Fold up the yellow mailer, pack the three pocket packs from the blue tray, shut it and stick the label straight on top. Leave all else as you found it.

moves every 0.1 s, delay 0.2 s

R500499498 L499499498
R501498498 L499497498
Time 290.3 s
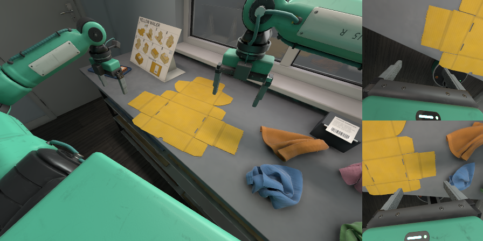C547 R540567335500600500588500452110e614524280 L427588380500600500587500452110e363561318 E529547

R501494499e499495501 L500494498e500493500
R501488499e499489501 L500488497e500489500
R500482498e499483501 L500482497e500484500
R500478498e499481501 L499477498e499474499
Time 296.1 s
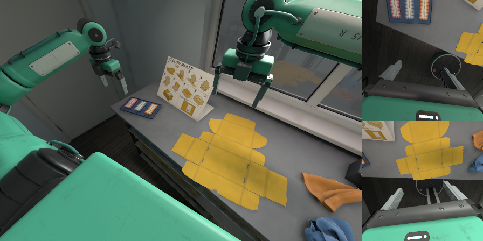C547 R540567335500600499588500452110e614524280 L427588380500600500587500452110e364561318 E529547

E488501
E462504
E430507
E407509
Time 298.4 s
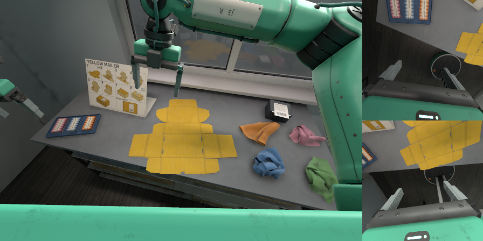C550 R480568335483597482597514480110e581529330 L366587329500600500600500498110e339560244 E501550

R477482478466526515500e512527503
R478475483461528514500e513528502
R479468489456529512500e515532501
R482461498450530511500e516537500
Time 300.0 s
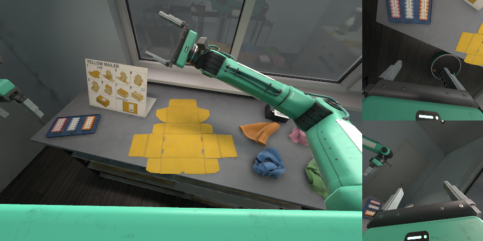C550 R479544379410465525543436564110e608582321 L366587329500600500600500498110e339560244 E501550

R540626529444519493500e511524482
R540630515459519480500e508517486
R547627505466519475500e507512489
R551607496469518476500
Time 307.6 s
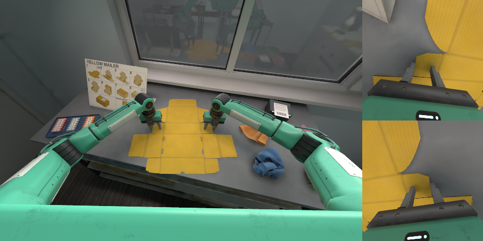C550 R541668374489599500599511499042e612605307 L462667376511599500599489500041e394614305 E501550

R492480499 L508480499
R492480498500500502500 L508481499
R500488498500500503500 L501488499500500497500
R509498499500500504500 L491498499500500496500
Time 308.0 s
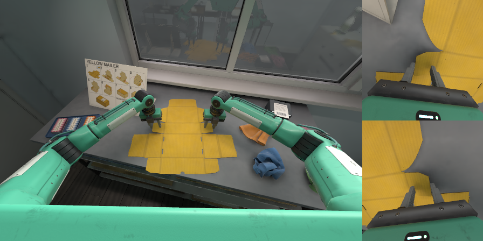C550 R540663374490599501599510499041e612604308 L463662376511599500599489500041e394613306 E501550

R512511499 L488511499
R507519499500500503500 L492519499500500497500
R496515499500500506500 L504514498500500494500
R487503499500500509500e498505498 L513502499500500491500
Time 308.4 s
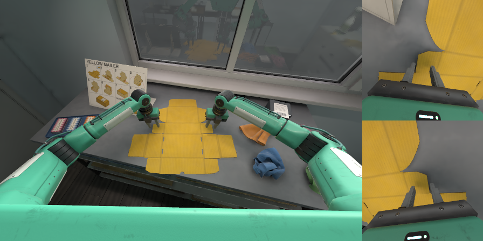C550 R543664373486599500599514499039e615604306 L460663376514599500599486499039e391613304 E501550

R485488499501500513500e503502496 L516487499500500487500
R486477499501500517500e508502493 L515477499500500482500
R480472499501500520500e506504493 L519472498500500480500
R475474499501499519500 L524474498500500481500
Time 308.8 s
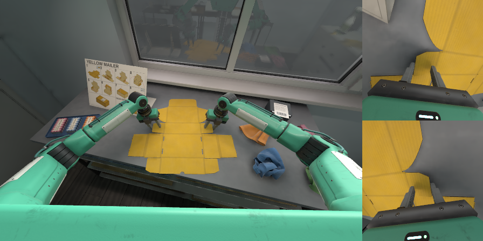C550 R541664374473596501596527498043e616606303 L463663376527596499596473500043e391616302 E501550

R477478500500500514500 L524478500500500486500
R474482499500500509500 L526482499500500492500
R470489499 L529489498500500496500
R469496499 L530496498
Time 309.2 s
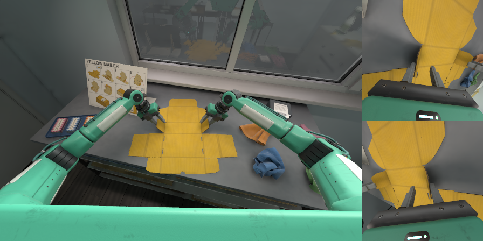C550 R531654374452588501588548499040e618607301 L472653376548588499588452500040e390617300 E501550

R471505500500500497500 L529505499500500502500e520500512
R474512500500500494500 L526512499500500506500
R480518499500500491500 L520519499501500509500
R487522499500500489500 L514523498501500511500
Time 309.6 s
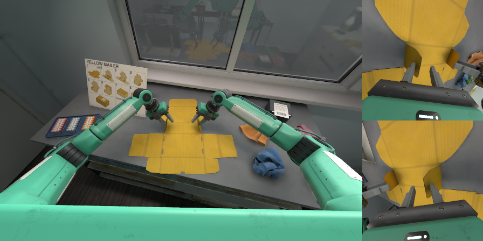C550 R519654374453588501588547499040e610609305 L484653376548588499588452500039e397618304 E501550

R493522499500500489500 L507522499500500511500
R498519499500500491500 L503519499500500509500
R499512499500500494500 L500512499500500506500
R501504499 L499504498
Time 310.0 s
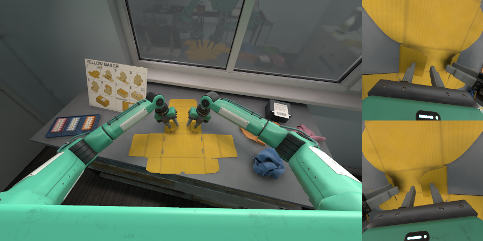C550 R514663374466594500594534499039e602610310 L489662375534594499594466499039e405618308 E501550

R505489499500500497500 L495488499500500503500
R510475499500500494500 L489475499500500506500
R518467499501500491500e508478510 L482467500501500509500
R525466498500500490500 L475467499500500510500
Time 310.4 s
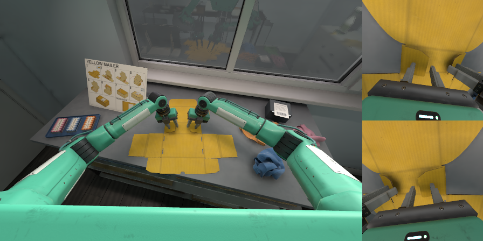C550 R516662374472596500596528499040e600609311 L488661375528596499596472499039e406618309 E501550

R529467498500500490500 L471468499500500510500
R527470496500500492500 L472471497500500508500
R520481482 L479481483500500505500
R514493466 L486492467
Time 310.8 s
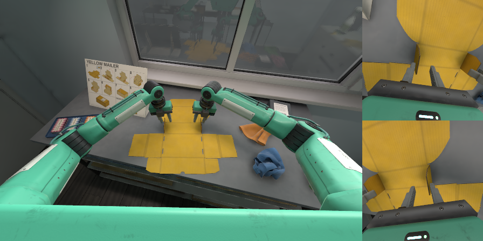C550 R526649373486599501599514499039e605600314 L478648375515599500599485499039e402610312 E501550

R511501454 L488500455
R511503452 L487502451e472506477
R512508450 L486507450
R513512449e526504475 L485511450
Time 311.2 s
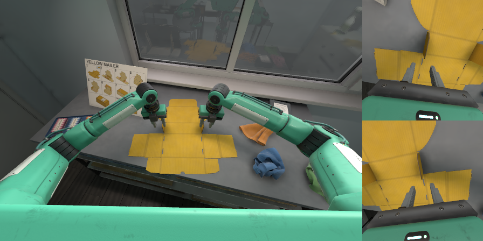C550 R532646359488599501599512499039e614599309 L471645362512599500599488500039e393610307 E501550

R515515449 L484515449
R515517451 L483515450
R514519452 L484517452
R513520454 L486519455
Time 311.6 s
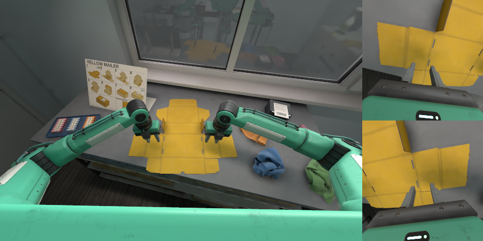C550 R538651339488599501599512499039e626601298 L465651341512599500599488500039e380613295 E501550

R509523461 L491523460
R505525468 L495524468
R502517481 L497516481
hold
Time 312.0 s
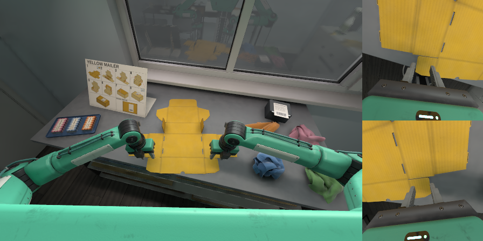C550 R543661322487599501599513499039e634604286 L460660324512599500599488500039e371615282 E501550

L500500499
hold
hold
R500499498
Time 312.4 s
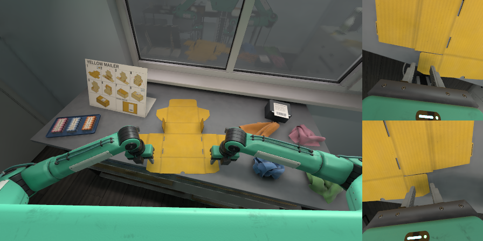C550 R543664319488599501599512499039e635606283 L459663321512599500599488500039e370616279 E501550

L500499498
L500498498
hold
hold
hold
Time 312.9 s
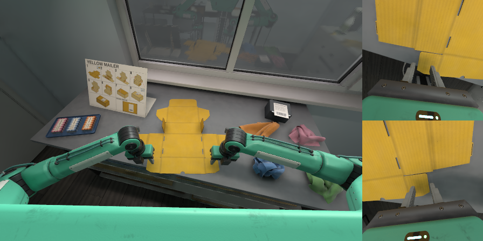C550 R543664319488599501599512499039e636606283 L459662321512599500599488500039e369616279 E501550

R501505500500501499500 L501506501500501500500
R503511500 L503512502
R503514499499500500500 L502515501
R502512499 L501513500
R500507499500500500500 L500507499
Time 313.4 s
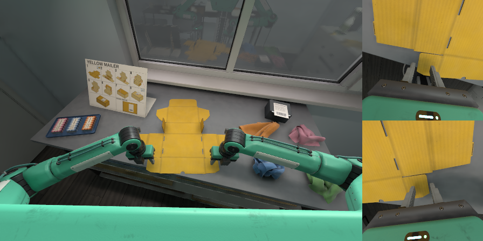C550 R543666319488599501599512498039e635606283 L460665321512599500599488499039e370617279 E501550

L500502499
hold
hold
R500502499
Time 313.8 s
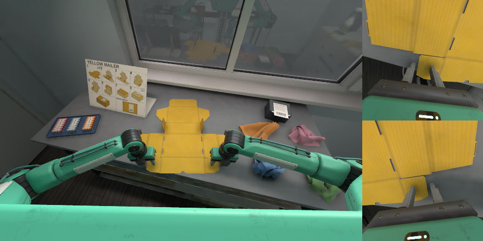C550 R544668319489599500599511499040e635607283 L460668322512599500599488499039e371618278 E501550

R498500499 L501499500
R493500500 L507499500
R488500500e493503508 L512499499
R489500500 L509499499
R493498499 L504498499
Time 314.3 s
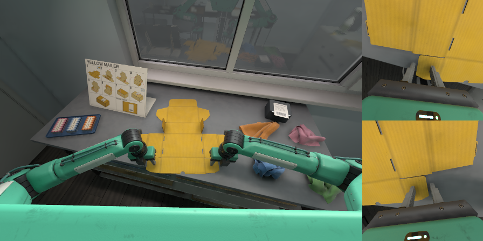C550 R543668319489599500599511498041e634608283 L461668322512599500599488499039e372619279 E501550

R493493499 L504492499
R493485499 L506486498
R492480499 L508481498
R491481499 L509481498
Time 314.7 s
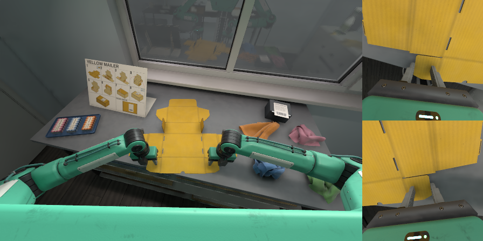C550 R542667319490600500599510498042e633607285 L462667322511599500599489499042e373619280 E501550

R499489499500500503500 L501489499500501497500
R512498499500500503500 L488499500500500497500
R514511498500500503500 L486511499500500497500e484492488
R507519498501500504500 L493519498500500496500
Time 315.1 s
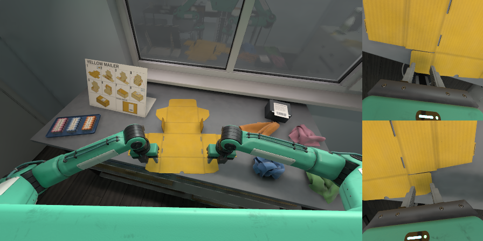C550 R540661319488599500599512498039e633606286 L464661321512599500599488498039e374618282 E501550

R495515500501500506500 L504514499500500494500
R487503501500500508500 L513502500500500491500
R485488500500500513500 L515488499500500487500
R488478499501500517500 L512478499500500484500
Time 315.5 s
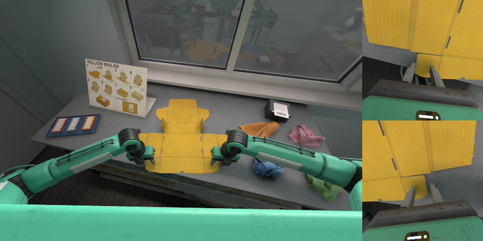C550 R543667319482598500598518498039e637606281 L461666322518598499598482498039e369617277 E501550

R488473498501500518500 L512471499500500482500
R484474499501500517500 L516471498500500483500
R478478500500500513500 L521476499500500487500
R474483501500500508500e492504510 L525482500500500492500
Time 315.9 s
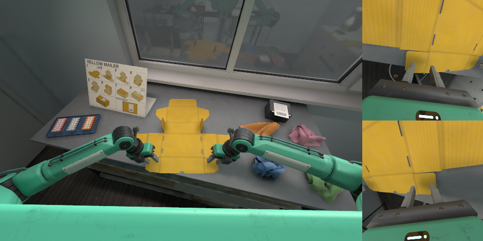C550 R537659319462593501593538499039e640604277 L467659321539592499592461498039e366615273 E501550

R471490501 L529490500
R470497500 L530497498
R471506499500500497500 L529506498500500503500
R474513499500500494500 L525513498500500506500
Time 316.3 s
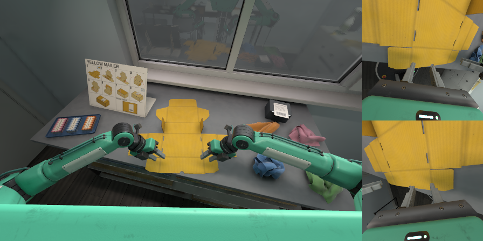C550 R527653320450587501587550499039e638606279 L477652322550586499586450498039e369618275 E501550

R480519499500500491500 L520518498500500509500
R486522499500500489500 L513522498500500511500
R493521499500500489500 L507522499500500511500
R497518500500501490500 L503519499501500509500
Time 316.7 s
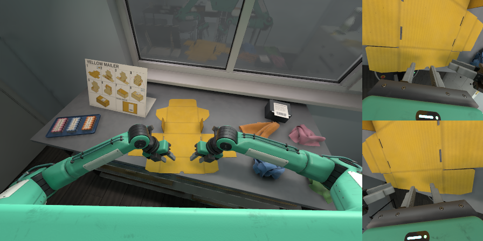C550 R516658320457590500590543499039e627613287 L488656321543590499590457498039e381625282 E501550

R500512499 L501512499501500506500
R501504499500500498500 L499503499
R505488499500500497500 L495488499500500503500
R510474499500500494500 L490477499502499506500
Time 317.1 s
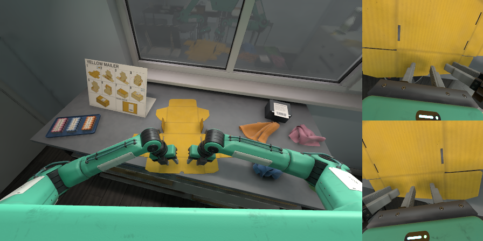C550 R514665319469595500595531498039e619617291 L490664321531595499595469498039e387627285 E501550

R518467499500500491500e504480515 L485481500510498509500
R525467498500500489500 L481492500518498511500
R528468498500500490500 L480499499523497511500
R526470498501498492500 L480499499524497511500
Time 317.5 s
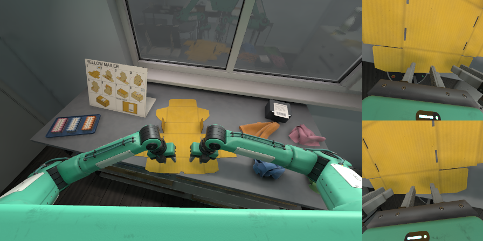C550 R518657319476597500597524498039e620612295 L486658321524597505597476498039e387625288 E501550

R514482497507488493500 L480498499524497511500e493499495
R500494496513477494500 L481497499522497511500e495500496
R492501495516471494500 L488498500515498507500e498501497
R491501494516470493497 L495499499
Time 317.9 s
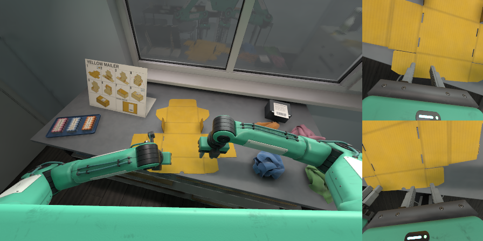C550 R528646319488599504599512505039e624604298 L477658321507592538600493497039e383624286 E501550

R490501493516470491500
R490501493516471490500
R490501493515472489500e484494516
R490501492515472487500e482493519
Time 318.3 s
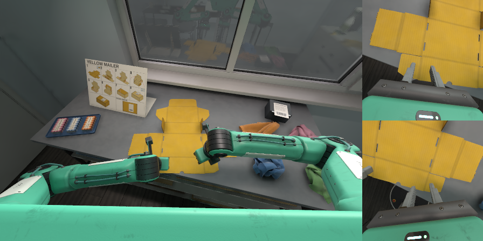C550 R525647317493597523588496547036e621603302 L474657321501587550600500498039e382624284 E501550

R489501492515472485500e478493521
R489501492514473484500
R490500493514474483500
R491500493514474482500
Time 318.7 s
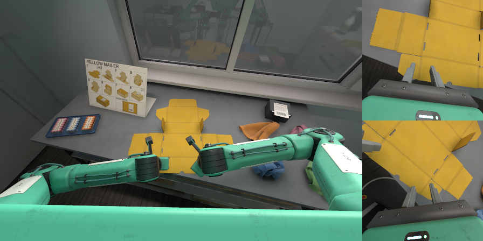C550 R521647314496591541560469574036e613600310 L474657321501587550600500498039e382624284 E501550

R492499493514475480500
R493499494512478480500e465487522
R495499496508486487500
hold
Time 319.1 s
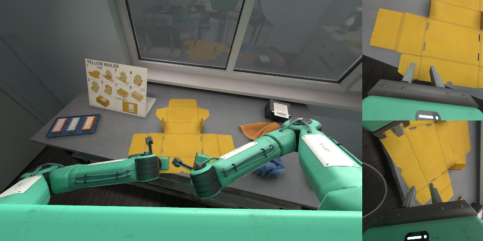C550 R517648312500581559518442580036e601598318 L474657321501587550600500498039e382624284 E501550

hold
hold
hold
R507502501494510509503 L489499501489501498500
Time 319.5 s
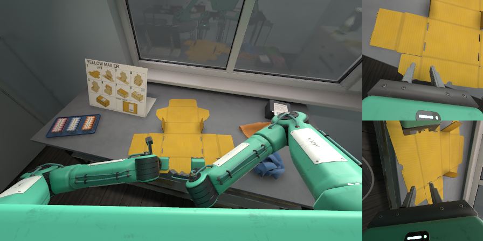C550 R516648311501576564501436576036e594595322 L474657321501587549600500498039e382624284 E501550

R513505504489520517500 L477499503478501496500
R518507505486525521500 L470498505472501495500
R518506505486526520500 L470500504472502494500
R519506506486527519500e541503472 L477508502477502494500
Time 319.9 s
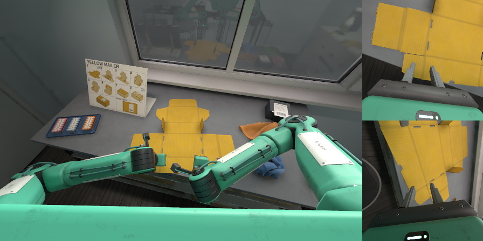C550 R518649312501582558519443580039e602598317 L470658322504593536600497498039e378620284 E501550

R520506506486528517500e537500473 L486516500483501496500
R521506507485528515500e534499473 L494514498490500498500
R521507506485529514500e530499474 L498505499
R521507506485529513500
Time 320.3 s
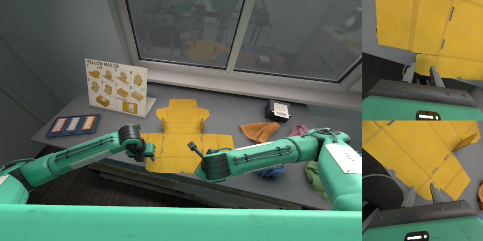C550 R526652315497591540562470573039e619599306 L460661323512599503599488498039e369613282 E501550

R521507506484530511500
R520507506484530509500
R519508507484530507500
R517509505485528506500
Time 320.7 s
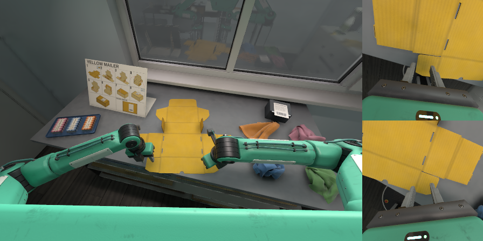C550 R534655318492598521590498543039e630599295 L459662323513599500599487499039e369613281 E501550

R514511504486524504500
R510514502491514502500
R504515501497505501500
R501510499
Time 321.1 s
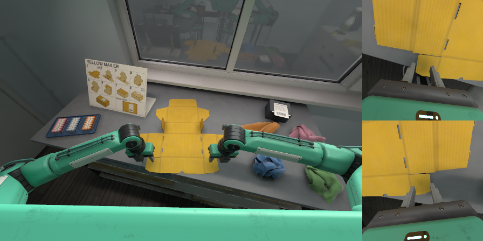C550 R541659320488599502599511503039e635600289 L459662323512599500599488499039e369613281 E501550

hold
hold
hold
hold
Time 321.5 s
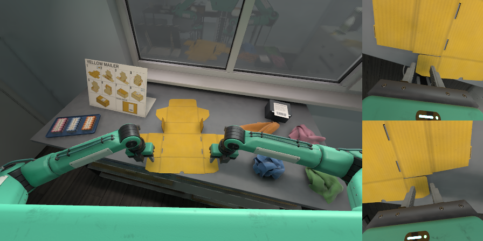C550 R542663321488599500599512498039e635601287 L459662323512599500599488499039e369613281 E501550

hold
hold
R499499499
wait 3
R502506499e500499501 L499505500500501500500
R504511499 L498511500
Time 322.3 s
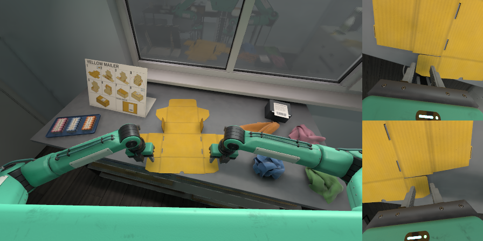C550 R542663321488599500599512498039e635601287 L459662323512599500599488499039e369613281 E501550

R503513499500500499500 L499515500
R501511499 L499514499
R500507499 L500509499
hold
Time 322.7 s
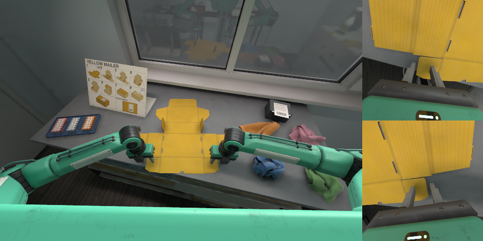C550 R543667321488599500599512498039e636601287 L459666324512599500599488498039e369614281 E501550

hold
R497501499 L503501499500500500500
R493501499 L507501499
R489500499 L511500499
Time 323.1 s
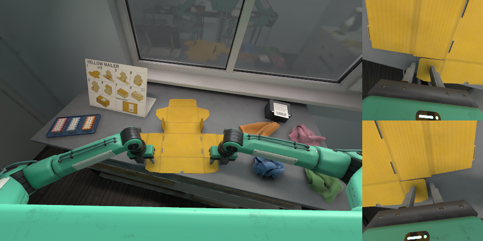C550 R543668321489599500599511498039e635602288 L459668324512599500599488498039e370615281 E501550

R488500499 L512500499e507502507
L508500499
R494500499
hold
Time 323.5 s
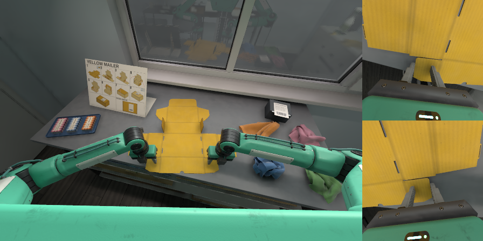C550 R541668321490599500599510498042e633603289 L461668324511599500599489498042e372616282 E501550

hold
R494496499501500503507 L506496498500501497507
R494492499 L506493498
R493488499 L507488499
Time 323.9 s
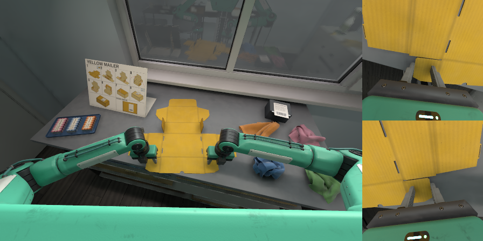C550 R541668321491600500600509498042e632604290 L461668324510600500600490498042e372616283 E501550

R492486499 L508486498500500498500
R490484499 L510484498
R489484499 L511485498
R490489499 L510489498
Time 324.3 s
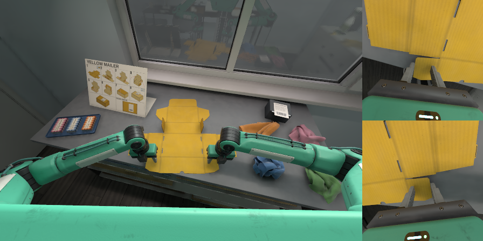C550 R540665321491600500600509498043e633602290 L462664324510600500600490498042e372615284 E501550

hold
hold
hold
R504502499500500504500 L496502499500501496500
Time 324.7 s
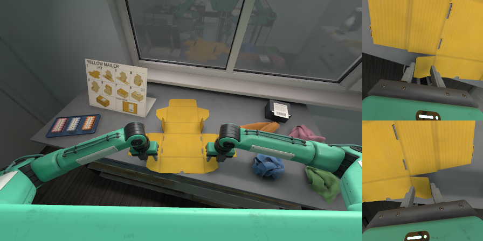C550 R539660321491600501600509498042e632602292 L463660324509600500600491498042e373615286 E501550

R512504499 L488504499500501495500
R514514499500500504510 L487513499500500496510
R510520498 L490520499500500498500
R505516499500500501500 L495517499500500499491
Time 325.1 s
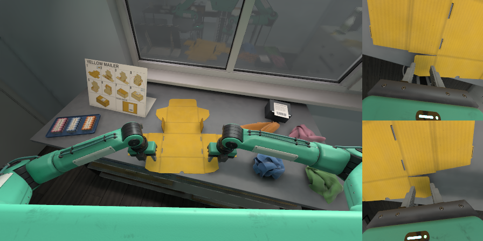C550 R541661321487599500599513498039e635601289 L461661323513599500599487497039e370613283 E501550

R502506500500500501490
hold
hold
hold
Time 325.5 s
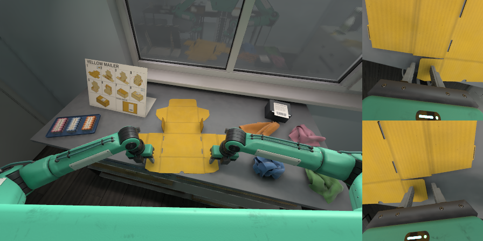C550 R543667321485599500599515498039e637602285 L459667324515599499599485497040e368614279 E501550

hold
R492499499501500503500 L508499499500500496500
R484497499501500508500e499501500 L516497499500500491500
R483488499500500514500 L516488499500500486500
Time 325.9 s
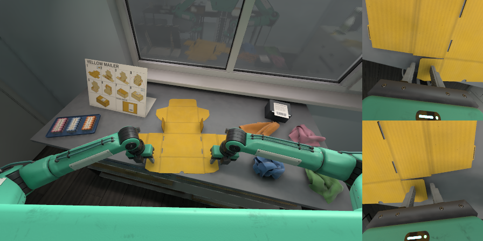C550 R543667321484599500599516498040e637602285 L459667324516599500599484497040e368614279 E501550

R486478500500500518500 L513476499500500483500
R482472499501499520500 L518470497500500481500
R479475498501499518500 L521473497500500482500
R477478499501500513500 L522477498500500486500
